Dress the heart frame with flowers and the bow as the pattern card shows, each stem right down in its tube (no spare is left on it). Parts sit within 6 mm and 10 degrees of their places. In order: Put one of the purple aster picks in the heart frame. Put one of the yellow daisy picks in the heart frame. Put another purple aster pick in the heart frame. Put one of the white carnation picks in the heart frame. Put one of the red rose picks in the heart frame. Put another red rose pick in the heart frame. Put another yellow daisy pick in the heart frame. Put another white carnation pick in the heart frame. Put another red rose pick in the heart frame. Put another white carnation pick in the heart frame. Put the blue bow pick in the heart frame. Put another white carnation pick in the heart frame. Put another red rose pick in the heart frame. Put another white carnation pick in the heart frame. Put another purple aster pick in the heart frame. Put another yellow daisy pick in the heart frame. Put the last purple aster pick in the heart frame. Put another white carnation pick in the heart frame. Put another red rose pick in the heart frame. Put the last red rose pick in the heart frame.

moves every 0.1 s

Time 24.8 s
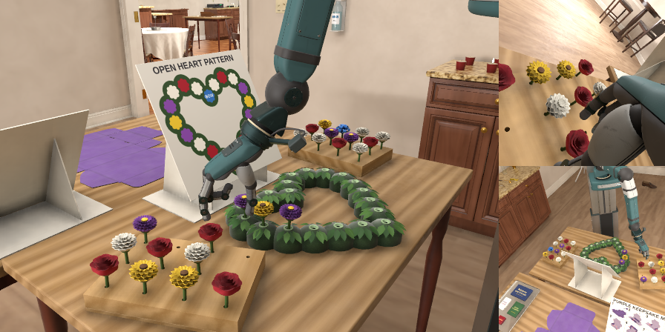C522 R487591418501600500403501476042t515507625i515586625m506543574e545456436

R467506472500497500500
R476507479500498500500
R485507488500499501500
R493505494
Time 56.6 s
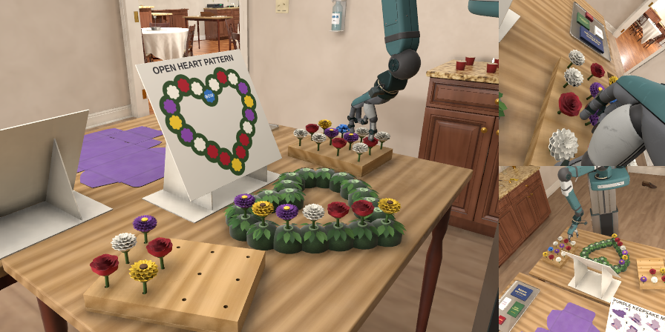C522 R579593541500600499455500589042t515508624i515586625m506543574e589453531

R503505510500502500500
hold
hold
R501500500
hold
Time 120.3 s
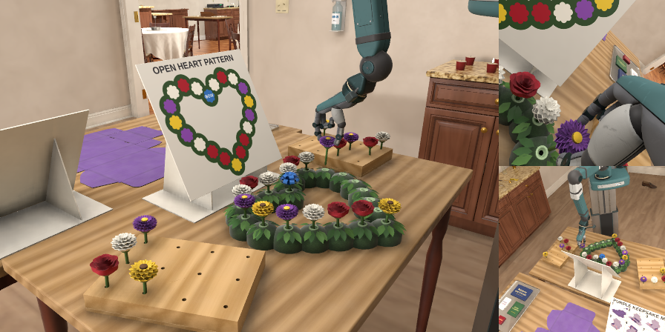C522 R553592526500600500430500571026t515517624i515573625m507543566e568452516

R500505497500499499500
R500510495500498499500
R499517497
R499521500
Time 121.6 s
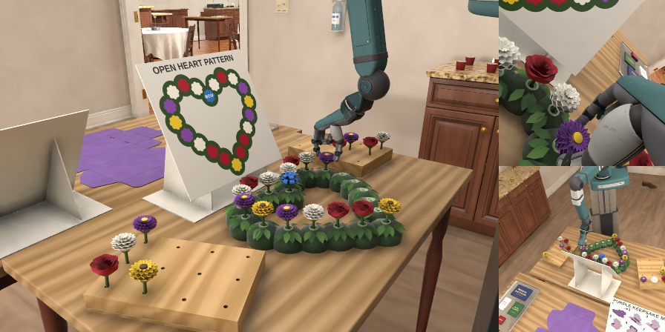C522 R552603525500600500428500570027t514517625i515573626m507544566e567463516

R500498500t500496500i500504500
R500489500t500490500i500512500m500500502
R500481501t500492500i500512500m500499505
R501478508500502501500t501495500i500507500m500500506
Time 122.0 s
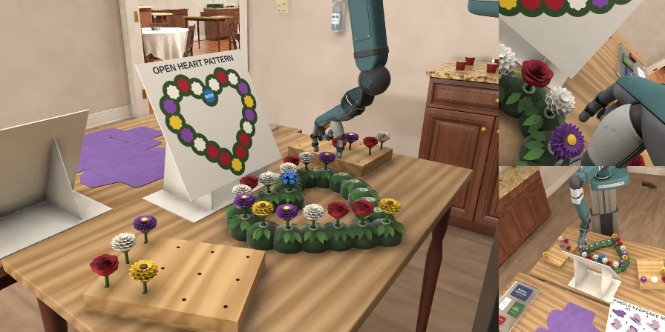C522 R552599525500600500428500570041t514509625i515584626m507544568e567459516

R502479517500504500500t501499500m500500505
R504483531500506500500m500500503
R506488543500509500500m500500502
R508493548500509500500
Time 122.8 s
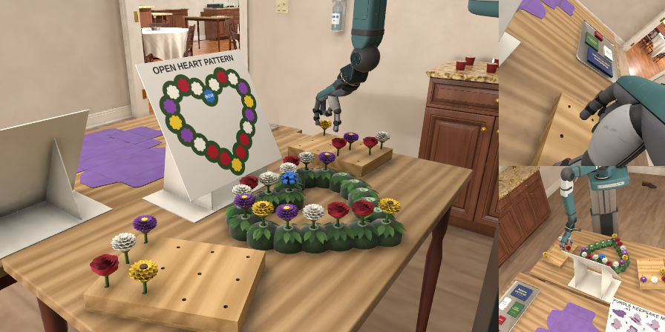C522 R557590558500600499446500584043t515507625i515586626m507544574e582450527

R509499550501507500500
R509499549500506500500
R509500549500506500500
R509501549501506500500
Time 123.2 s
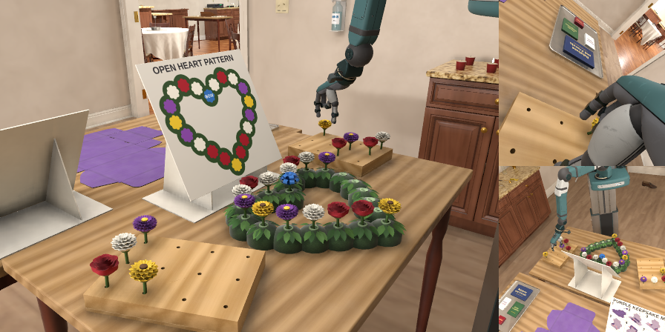C522 R560591580500600499455501589043t515507625i515586626m507544574e589454532

R509501549501505500500
R509503548500505500500
R508506545500504500500
R506508532501503500500
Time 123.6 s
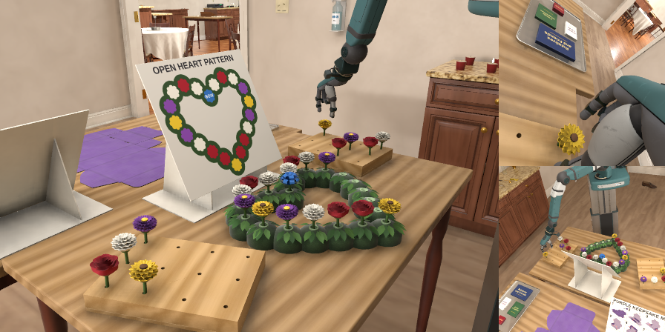C522 R563592601500600499462501592043t515507625i515586626m507544574e595463535

R504507519
R502504509501501500500
hold
hold
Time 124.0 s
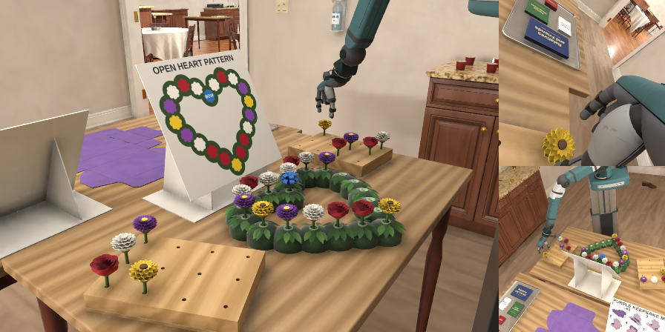C522 R564594606500600500463500593043t515507625i515586626m507544574e596468535

hold
R501510500t500503500i500498500
R501518500
R500520499t500503500i500497500
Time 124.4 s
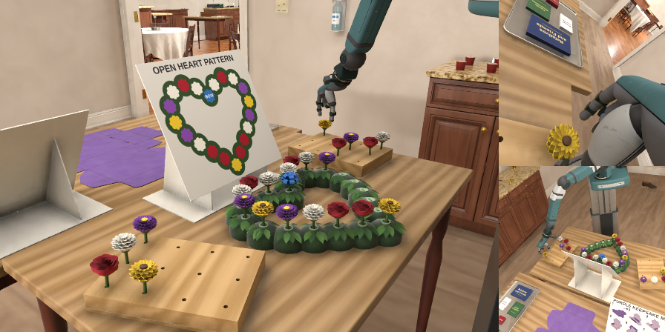C522 R565598606500600500463500593040t515509625i515585626m507544574e596472535

R500516500t500503500i500497500
R500510499t500503500i500497500
R500505500t500503500i500497500
Rt500503500i500496500
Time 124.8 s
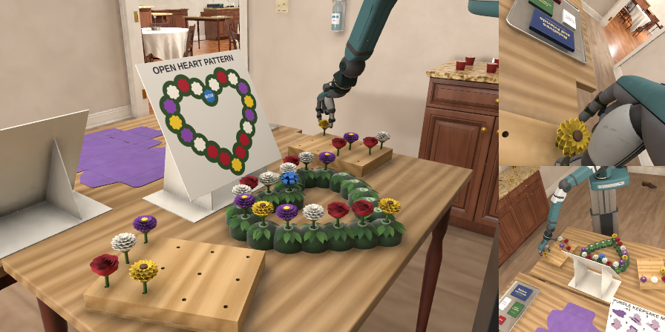C522 R564603606500600500463500593035t515513625i515581626m507544574e597478534

Rt500503500i500495500
Rt500504500i500494500
Rt500504500i500494500
R500497499t500504500i500493500
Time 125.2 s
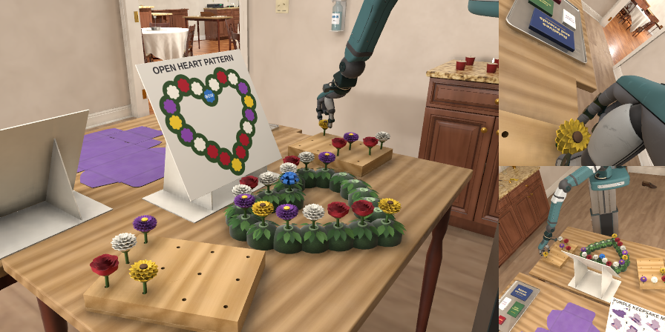C522 R564603606500600500463500593028t515516625i515575626m507544574e597478534

R500492499t500501499i500496499
R500478500t500505499i501493499m500500499
R500464497500500500500t500507499m500500497
R500459486500499500500t501508499i501493499
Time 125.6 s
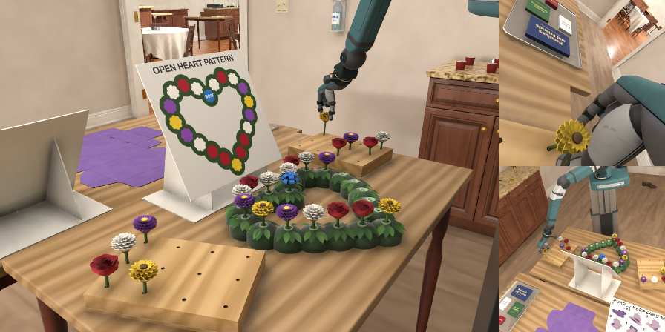C522 R565594606500600500463500593027t515516624i515573626m507544572e596468535

R499462473500498500500m500500497
R499469461500497500500m500500497
R499477453499497500500m500500497
R499484448499496500500
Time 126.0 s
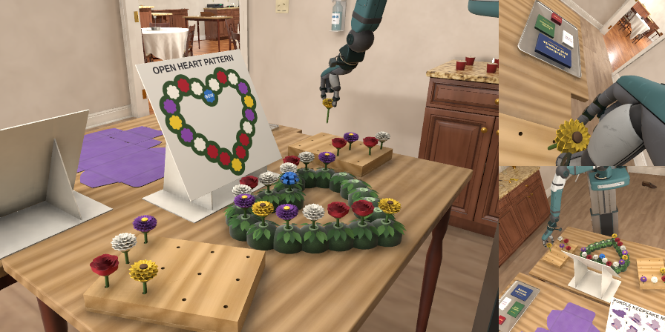C522 R564580590500600501460499591027t515517624i515573626m507544569e594447533

R499490446499495500500t500506500m500500497
R498496446499495500500
R498499445499494500500
R498500445499494500500
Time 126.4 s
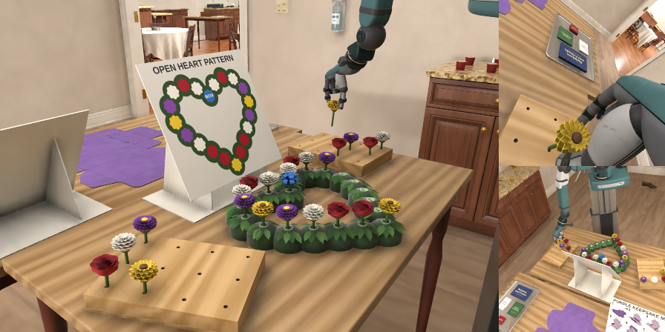C522 R564577567500600501453499588027t515517625i515573626m507544566e589438528

R498501445499493500500
R498502445499493500500
R498504445499492500500
R497509445500491500500
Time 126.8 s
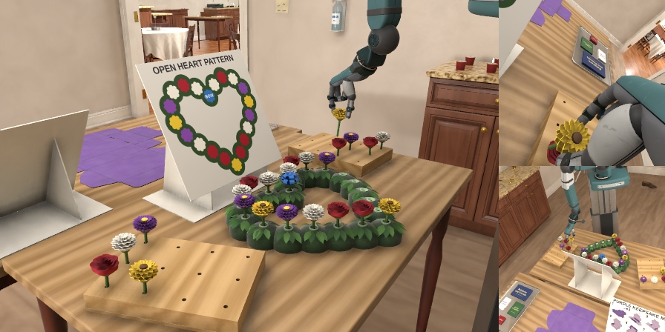C522 R564578543500600501444499583027t515517625i515573626m507544566e582437523

R497514447500491500500
R498520451499491500500
R498525456499492500500
R498525470499494500500
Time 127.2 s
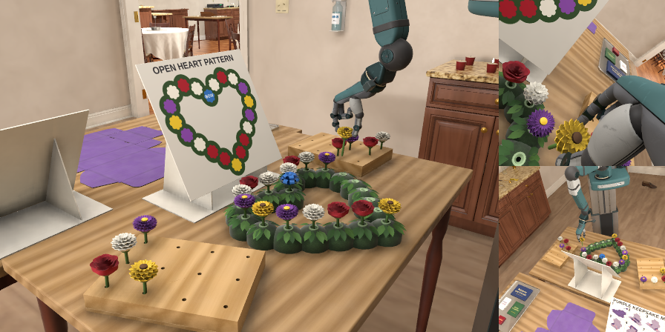C522 R564586522500600500433500574027t515517625i515573626m507544566e572448519

R499520485500497500500
R499511494
R499504498
hold
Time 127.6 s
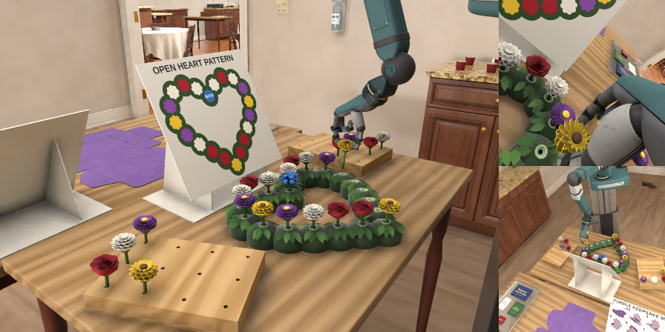C522 R564592518500600500431500572027t515516625i515573626m507544566e569455518

R500500499500500500500
R500500499
R500504497500499500500
R500510495
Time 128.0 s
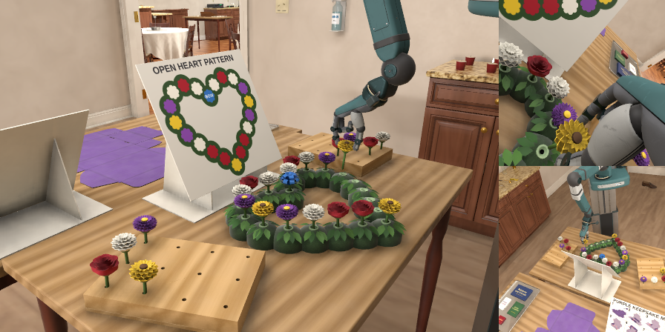C522 R564593517500600500431500572027t515516625i515573626m507544566e568456517

R500516496
R499521499
R499520501
R499516501
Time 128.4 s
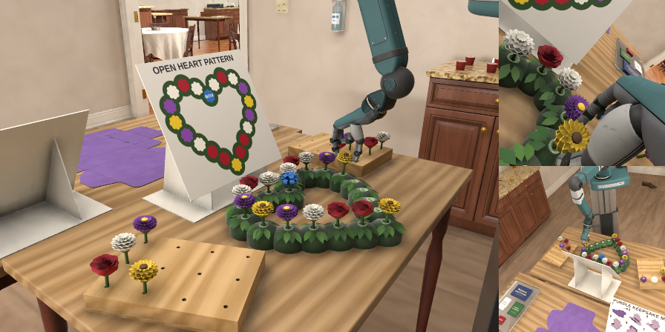C522 R563601516500600500430500572027t515516625i515573626m507544566e568464517

R500509500
R500503500
hold
hold
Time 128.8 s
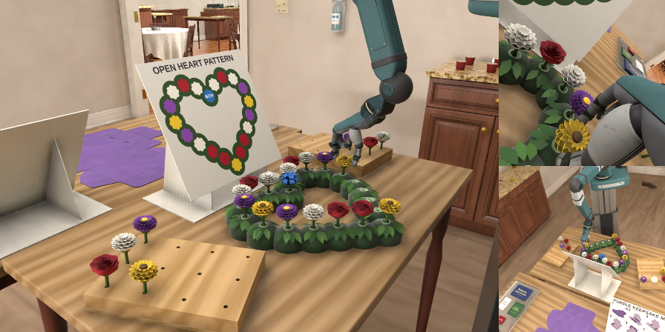C522 R563603517500600500430500572027t515517625i515573626m507544566e568466517

R500501499500500499500t500505499i501495499
Rt500502500i500498500
Rt500498500i500501500
R501498499t500496500i500503500
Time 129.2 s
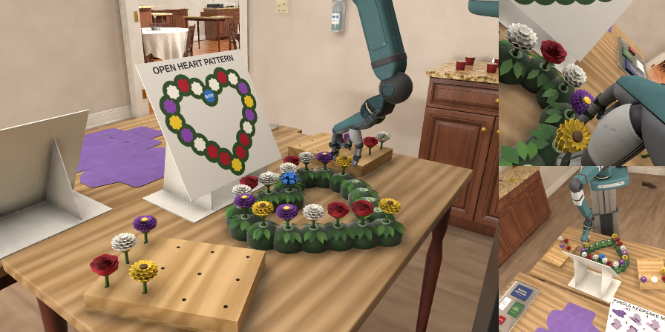C522 R563603516500600500430500571028t515517625i515574626m507544566e568466517

R503490497t500494500i500505500
R504481498t500491500i500513500m500500504
R505477507500503500500t500494500i500512499m500500506
R506478519500506500500i500506499m500500506
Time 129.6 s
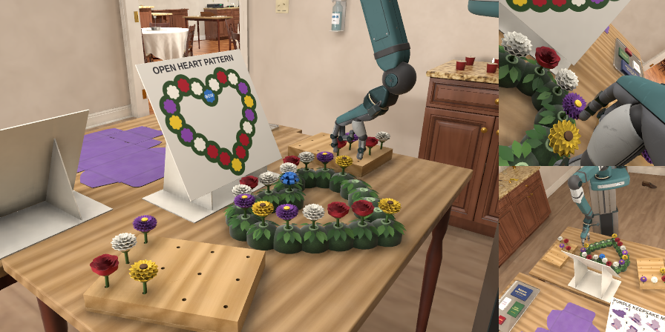C522 R565596517500600500431500573042t515509625i515587626m507544569e569459518

R509483534500509500500i500500499m499500504
R513489546500512499500i500498500m499500503
R515494551500512499500m500500502
R516496552500512500500
